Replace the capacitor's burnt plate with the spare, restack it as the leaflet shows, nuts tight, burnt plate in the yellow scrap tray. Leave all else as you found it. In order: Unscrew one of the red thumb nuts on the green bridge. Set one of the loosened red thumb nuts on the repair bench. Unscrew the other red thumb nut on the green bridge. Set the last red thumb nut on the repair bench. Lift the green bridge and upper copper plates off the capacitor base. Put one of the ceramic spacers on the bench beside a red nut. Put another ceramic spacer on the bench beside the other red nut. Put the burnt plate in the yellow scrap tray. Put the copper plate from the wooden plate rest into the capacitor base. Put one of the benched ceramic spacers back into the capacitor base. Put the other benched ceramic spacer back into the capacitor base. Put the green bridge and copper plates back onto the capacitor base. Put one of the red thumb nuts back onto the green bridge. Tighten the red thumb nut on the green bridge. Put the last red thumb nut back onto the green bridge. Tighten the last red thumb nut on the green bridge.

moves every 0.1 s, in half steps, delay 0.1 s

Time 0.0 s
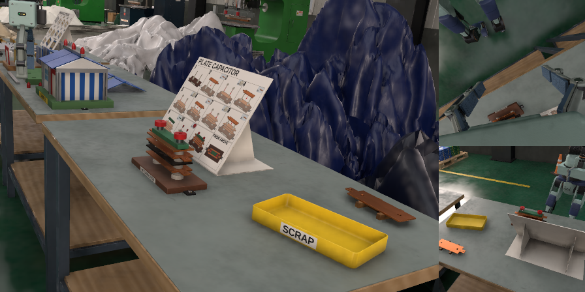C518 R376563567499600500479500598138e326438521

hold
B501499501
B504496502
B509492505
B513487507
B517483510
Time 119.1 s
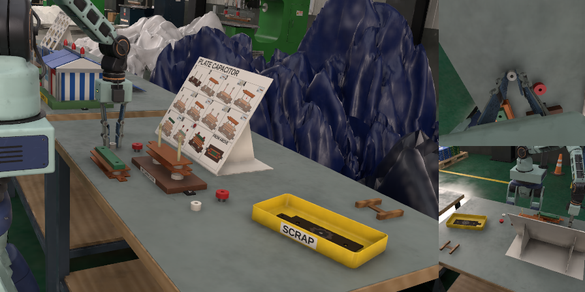C518 R427613600500600500588500547023e388493540

R508444492
R520420481
R535412467
R552422450
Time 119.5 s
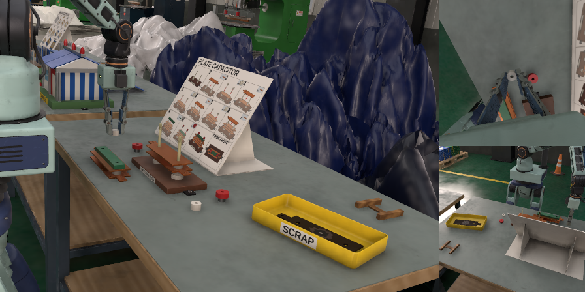C518 R432597597501600501588499547023e388481535

R563442437e522450474
R573456429e527456475
R577466426e534462477
R579468425498500500500e538464478
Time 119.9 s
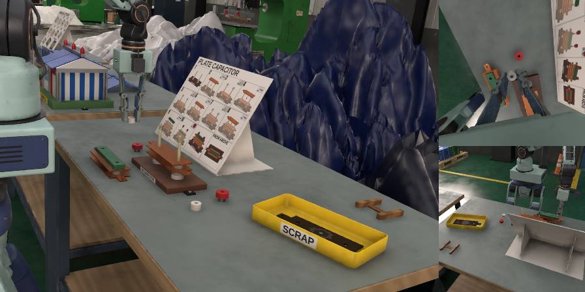C518 R447587582500600501588500547023e394471528

R577470426
R575470428
R562476440
R545482456
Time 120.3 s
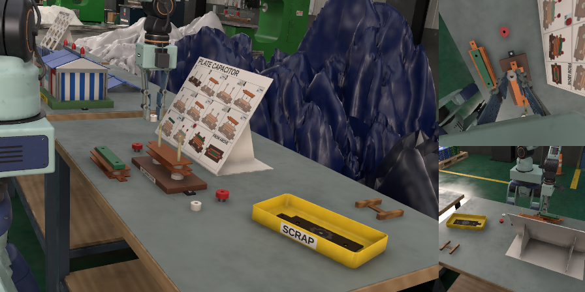C518 R462581568499600501588500548023e403463523

R529490474
R512496491
hold
R498500500
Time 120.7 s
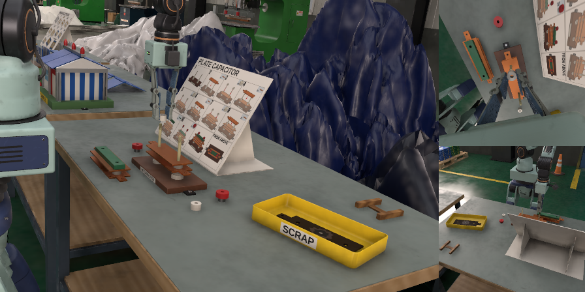C518 R466579564500600500588500548023e405462522

hold
hold
R498504500
R497510503
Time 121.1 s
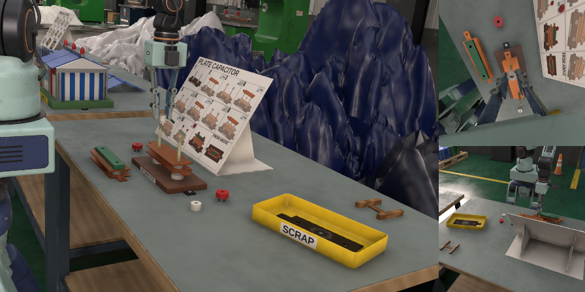C518 R466580564500600500588500548023e405462523

R497514503
R498514500
R500514500
R500512500
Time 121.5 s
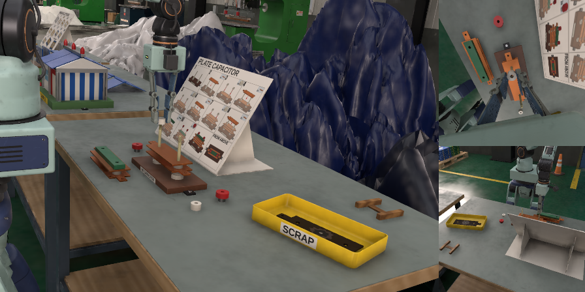C518 R465583565500600500588500548023e405464524

hold
hold
hold
R500520500
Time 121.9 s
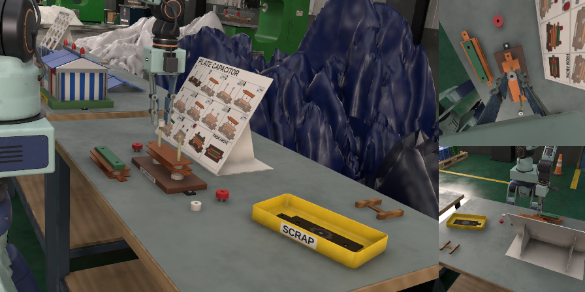C518 R465583565500600500588500548023e405464524

R500540500
R500556500
R500558498
R500546500e505526519
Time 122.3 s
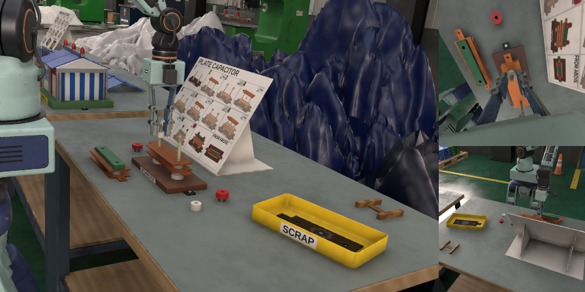C518 R465594564500600500588501548023e407469528

R500532500
R500512500
hold
hold
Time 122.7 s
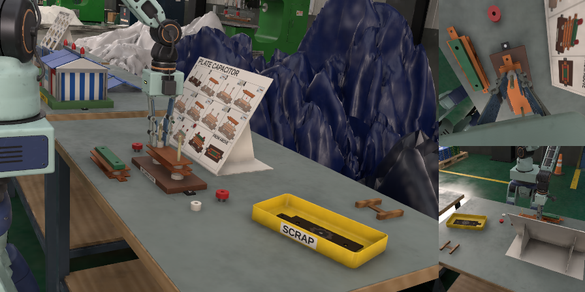C518 R465598564500600500588500548023e408471530

R500502500500500500519
hold
hold
hold
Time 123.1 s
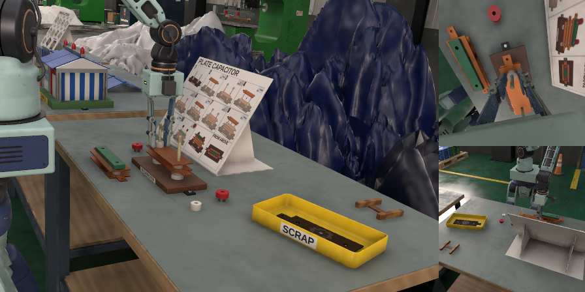C518 R465598564500600500588500548040e408471530

hold
hold
R502490500
R501472498
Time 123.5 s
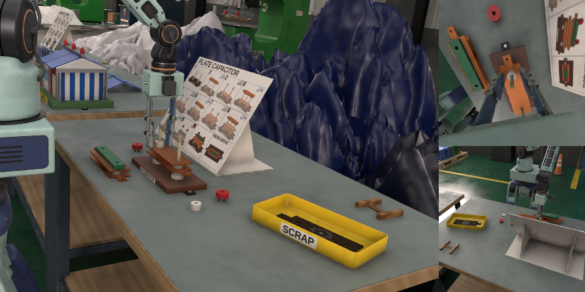C518 R465597564500600500588500548042e408471530

R503448489
R510424475
R520420454
R530436429
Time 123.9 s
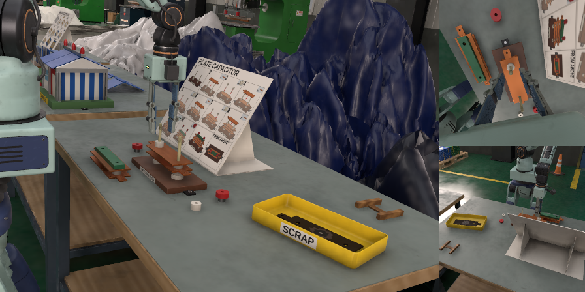C518 R468583559500600501588500548042e406462522

R537458413
R541476406e520470464
R542488403
R544492401
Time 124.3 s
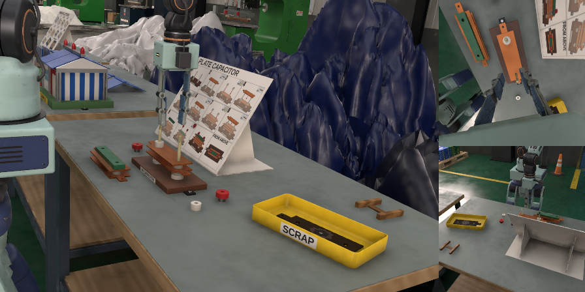C518 R476577539500600501588500548042e411454513

R542496401
R540506402
R540522404
R538538409
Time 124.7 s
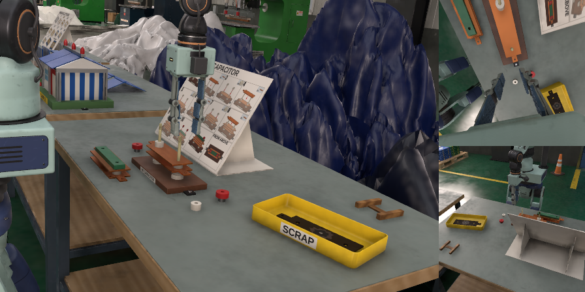C518 R485578519500600501588500548042e420451507

R535558422498500499500
R527576440
R518588455e568542525
R513594468
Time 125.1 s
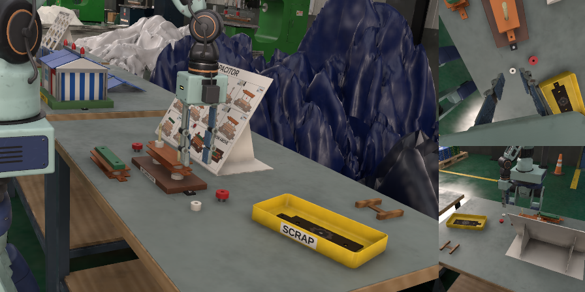C518 R491594505500600500588500548042e435457509

R508584484
R504562493
R501532498
R498512500
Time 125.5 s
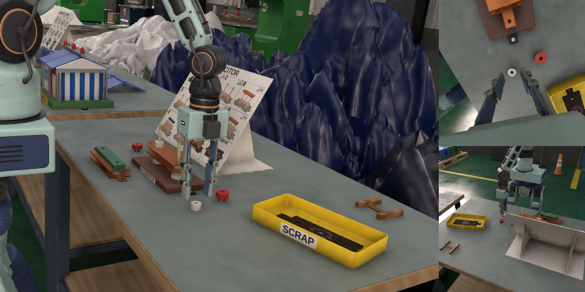C518 R493608502500600500588500548042e445465512

hold
R500500500
hold
R502506500
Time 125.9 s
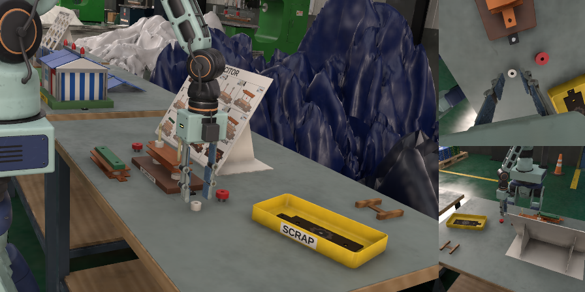C518 R492608502500600500588500548042e445465512

R502516500
R502522500
R500524502
R500518500
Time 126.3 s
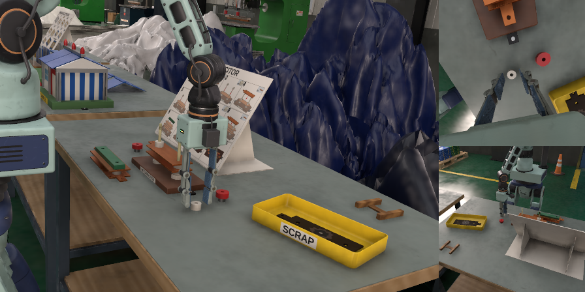C518 R493612502500600500588500548042e448467513

hold
hold
hold
R500500500500500500460
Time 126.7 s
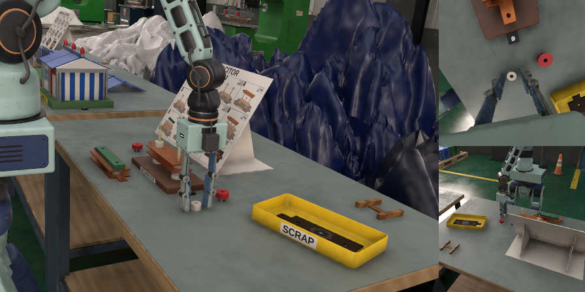C518 R493613502500600500588500548042e449468512

R500500500500500500460
R500500500500500500461
hold
hold
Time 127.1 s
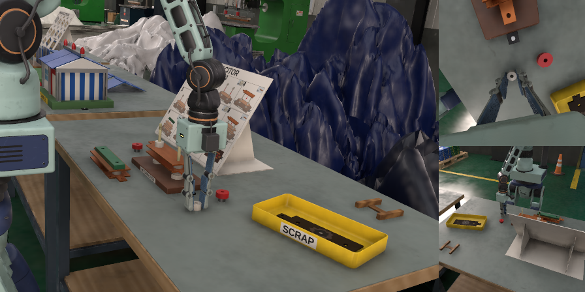C518 R493613502500600500588500548023e449468512

hold
R500488500
R500468502
R496442509
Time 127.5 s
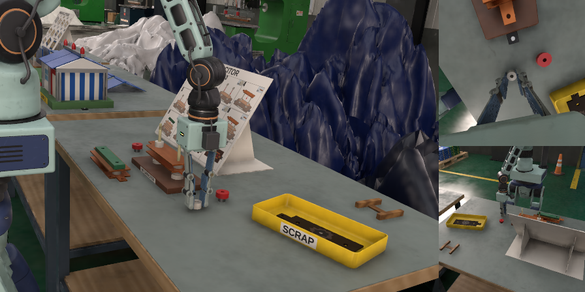C518 R493610502500600500588499548023e447466512

R492418518
R488406536
R480408554
R475422574
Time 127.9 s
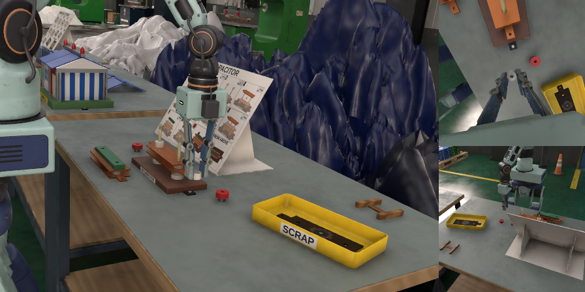C518 R490591510501600501588499548023e431456510

R472442587e430490515
R468456596
R464470599
R469480586
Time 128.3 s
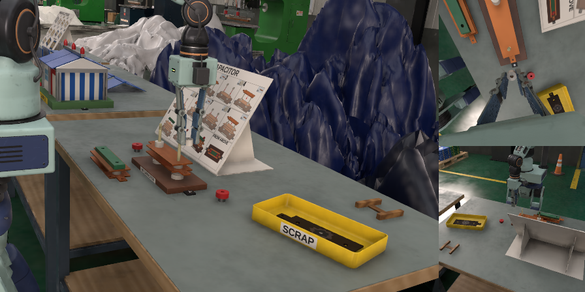C518 R483581529501600500588500548023e417455513

R479488565
R487492538
R496498515
R499500502
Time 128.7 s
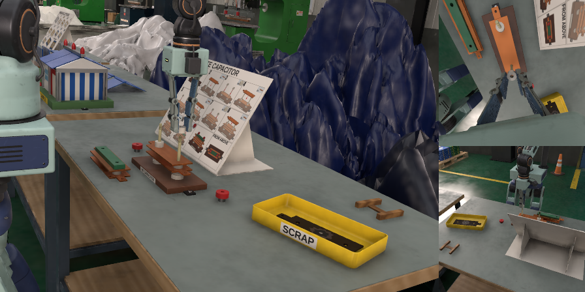C518 R480579538500600500588500548023e414456515

hold
R500500500
R500502500
R500508502
R500512502
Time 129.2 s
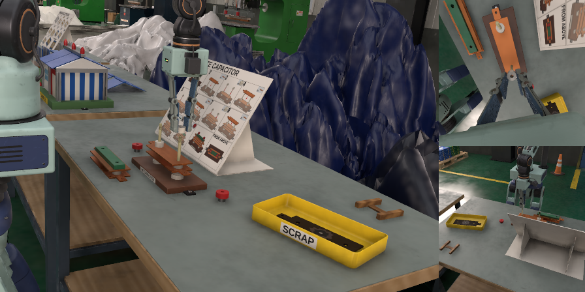C518 R480580538500600500588500548023e414456515

R502512500
R500512500
R500512500
R500510500
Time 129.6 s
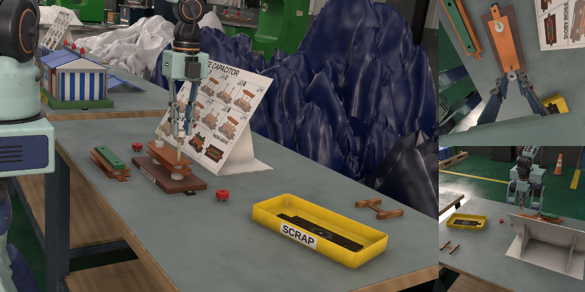C518 R480582538500600500588500548023e415457516

hold
hold
hold
R500520500
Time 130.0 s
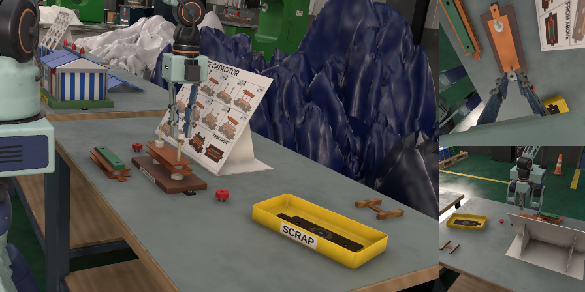C518 R480583538500600500588500548023e416458517

R500540500
R500556500
R500558500
R500548500
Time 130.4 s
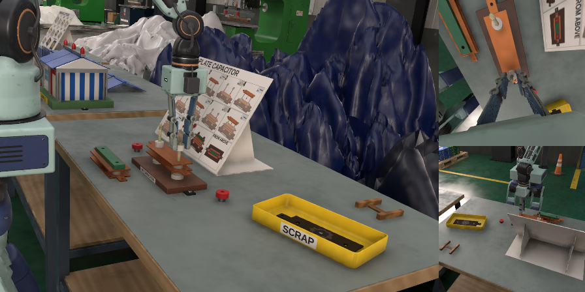C518 R480594538500600499588500548023e419463521

R500530500e510518514
hold
hold
R500502500500500500540
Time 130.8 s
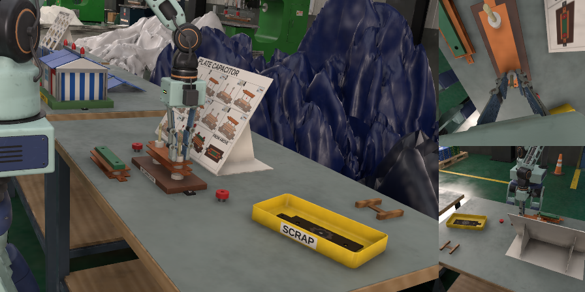C518 R480598538500600500588500548023e421465523

R500502500500500500540
R500502500500500500540
R500500500500500500534
hold
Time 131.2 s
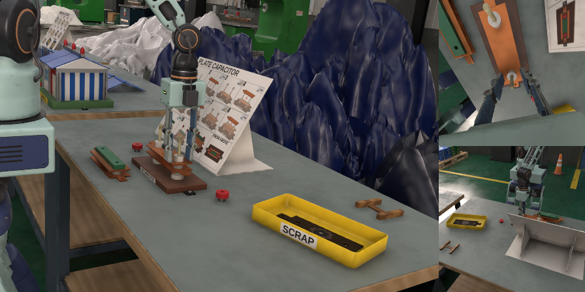C518 R480598538500600500588500548058e421465523

hold
R500496500
R496482501
R487466505
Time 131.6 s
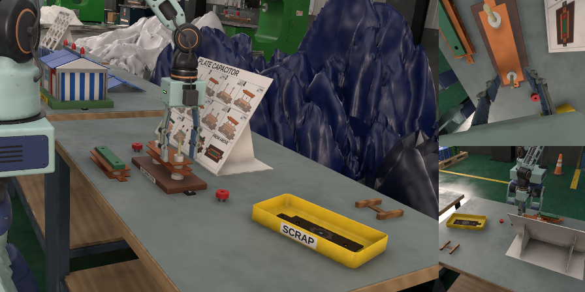C518 R479597538500600500588500548066e420464522

R465464517
R441474527
R422488535
R411496540
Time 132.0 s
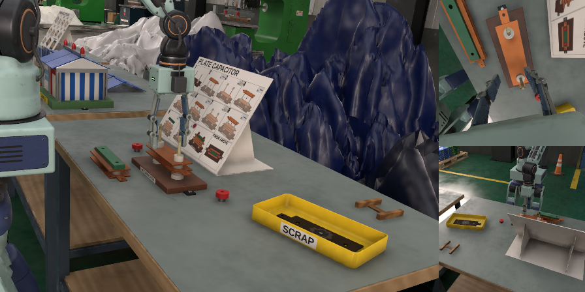C518 R468591543500600500588500548066e410459519

R402500544
R400500545
R405504542500498502500e439502496
R407512541
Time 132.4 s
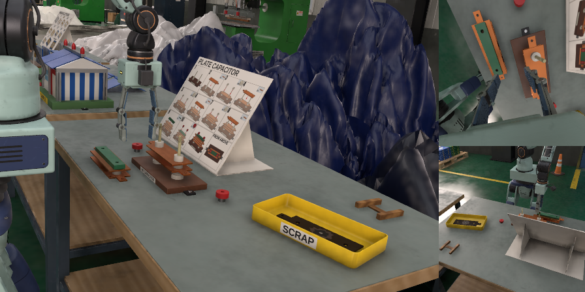C518 R447591552500600500588500548066e396458518

R422534535
R439554529
R467556516
R485544508
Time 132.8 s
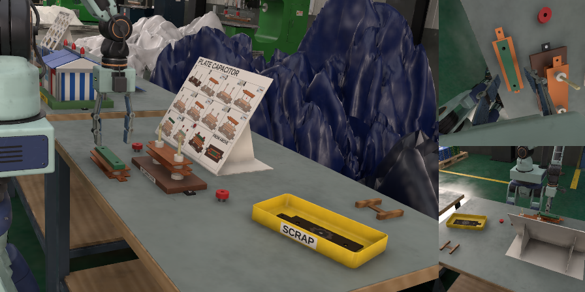C518 R433601558500600499587500549066e389464522

R498524500
hold
hold
hold
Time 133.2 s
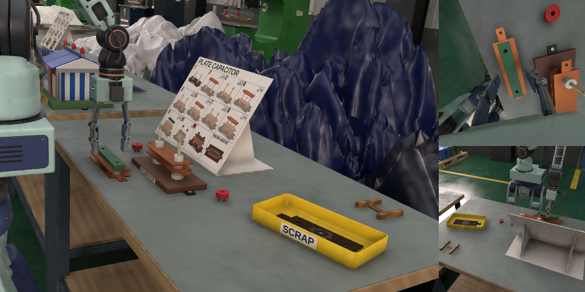C518 R433604558500600500587500549066e390465524

R500512500
R500524500
R500534500
R500536500
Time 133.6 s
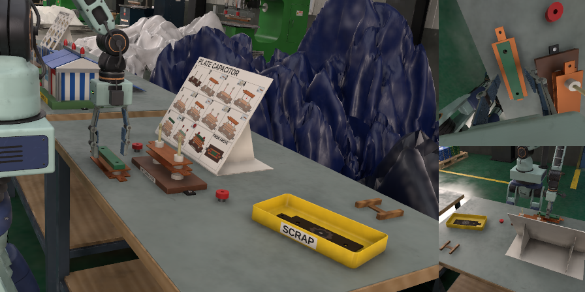C518 R433608558500600500587500549066e392468526

R500534500
R502526500
R500516498
hold
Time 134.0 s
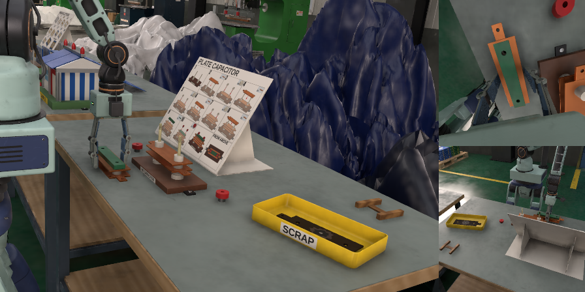C518 R433614558500600500587500549066e393471529

R500500500500502500500
hold
hold
R500500500500500500460
R500500500500500500460
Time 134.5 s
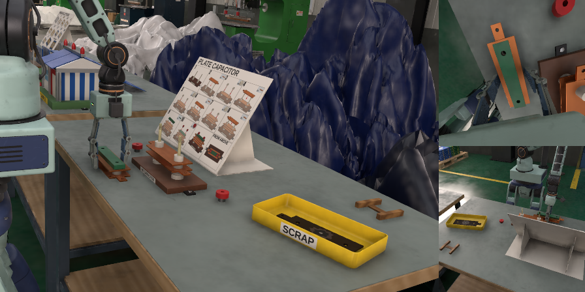C518 R433614558500600500588500548066e393471529

R500500500500500500460
R500500500500500500460
R500500500500500500490
R500500500500500500490
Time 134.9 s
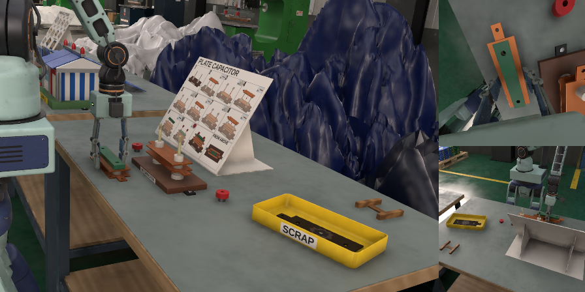C518 R433614558500600500588500548055e393471529

R500496500500500500490
R502480500
R504458499
R510426498502500500500
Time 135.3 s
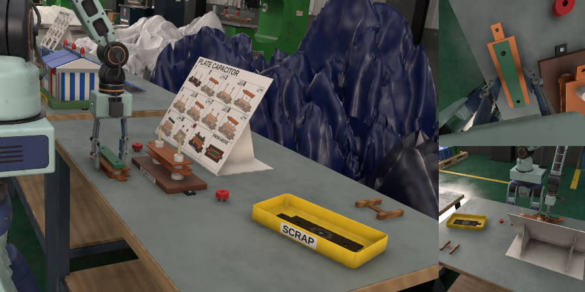C518 R433612558500600499588500548055e393469527

R516398496e482448451
R534390494
R550398492
R571414489
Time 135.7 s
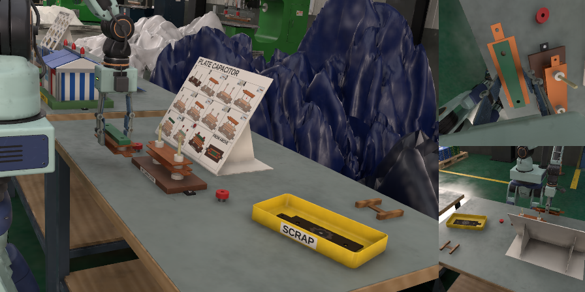C518 R439592557500600500588500548055e391458517

R587426485
R599444482
R601460482
R593476484500500498500
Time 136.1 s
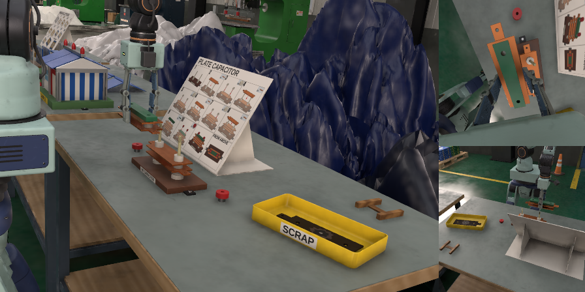C518 R458578554499600500588501548055e402455515

R577488485
R547506491
R526518496
R510512500
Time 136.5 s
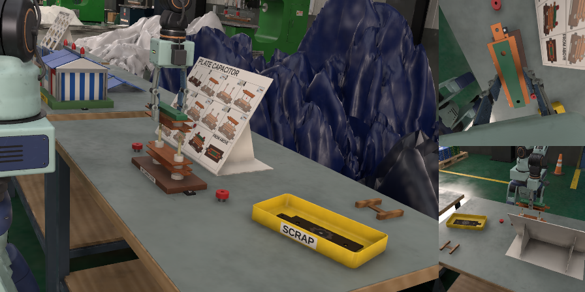C518 R472578552499600500588501548055e409458518

hold
hold
hold
hold
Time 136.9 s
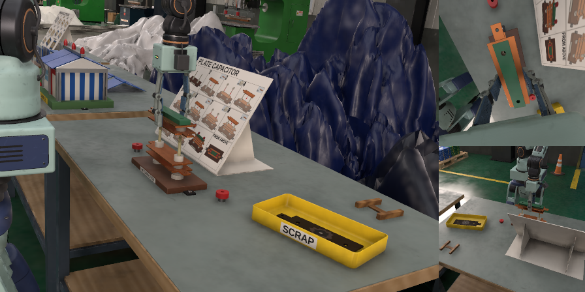C518 R472580552500600500588500548055e409458519

R500500498
R498504499
R498508499
R500508498
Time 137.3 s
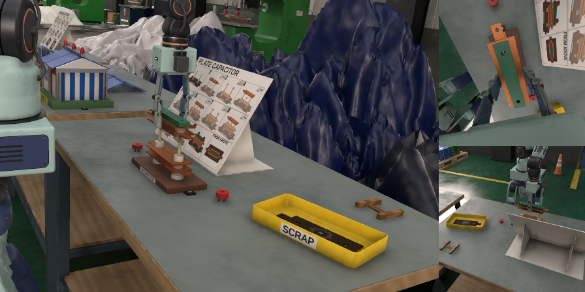C518 R472581552500600500588500548055e409459519

R500510498
R500510500e498512511
R498506500e498510509
hold
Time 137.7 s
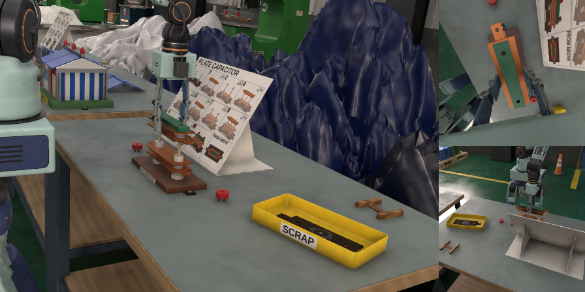C518 R472585552500600500588500548055e410461521

hold
hold
hold
R500508500
R500524498
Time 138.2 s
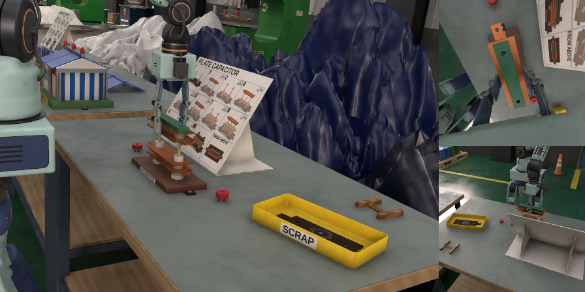C518 R472585552500600500588500548055e410461521

R500536498
R500538498
R500530498
R500516500
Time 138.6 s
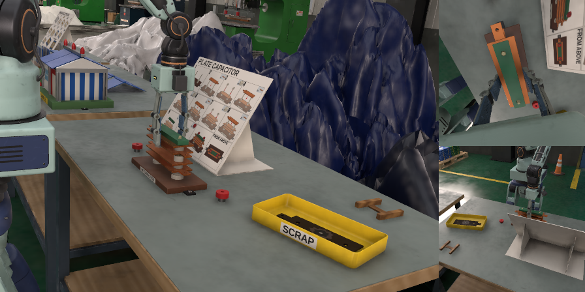C518 R472594551500600500588500548055e412465525

R500504500
hold
hold
R500502500500500500511
hold
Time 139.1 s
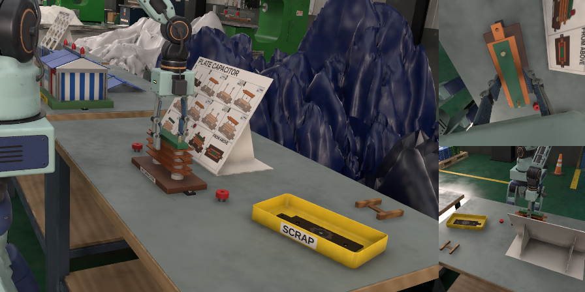C518 R472595551500600500588500548055e413466525

hold
hold
R498490500500494500500
R497474503500482500500
